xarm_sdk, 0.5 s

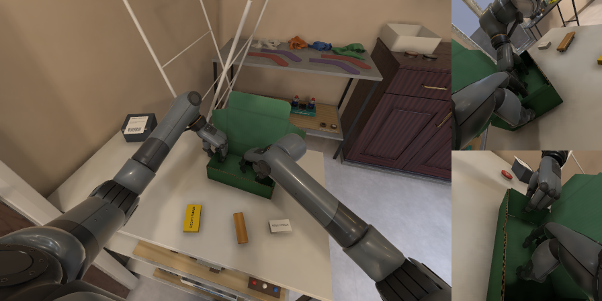R 585 67 819, 1 0 -100, 57 82 1, 26, tips 16 17 123, 26 74 125, 6 44 75, -13 40 66. L 598 198 846, 1 -10 -99, 5 99 -10, 6, tips 16 -29 123, 24 -57 123, 6 -47 63, -14 -42 57. Base. Head 17 45. Camera 120 19 1384, 68 21 -70, 29 -96 0
right.set_servo_cartesian([584.5, 67.4, 819.0, 179.6, 0.5, 145.0])
right.set_gripper_position(229)
right.move_thumb(16.5, 16.7, 123.3)
right.move_index(26.0, 74.2, 124.8)
right.move_middle(5.6, 43.9, 75.0)
right.move_ring(-13.1, 40.1, 66.3)
left.set_servo_cartesian([598.2, 198.0, 846.1, -174.2, 0.8, 177.2])
left.set_gripper_position(53)
left.move_thumb(16.1, -29.4, 123.1)
left.move_index(24.4, -56.6, 122.7)
left.move_middle(5.6, -47.1, 63.1)
left.move_ring(-13.5, -42.4, 56.7)
base.move(0.0, 0.0, 0.0)
head.move(17.1, 44.8)

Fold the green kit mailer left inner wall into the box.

right.set_servo_cartesian([585.7, 66.6, 802.9, 180.0, 0.1, 144.9])
right.set_gripper_position(307)
right.move_thumb(19.4, 10.7, 124.3)
right.move_index(26.7, 79.9, 125.1)
right.move_middle(5.6, 44.1, 74.2)
right.move_ring(-13.3, 40.2, 65.5)
left.set_servo_cartesian([600.2, 203.6, 830.6, -172.6, -0.8, 177.7])
left.set_gripper_position(0)
left.move_thumb(18.7, -50.3, 115.6)
left.move_index(23.4, -41.5, 115.2)
left.move_middle(5.6, -45.0, 63.5)
left.move_ring(-13.3, -41.7, 57.1)
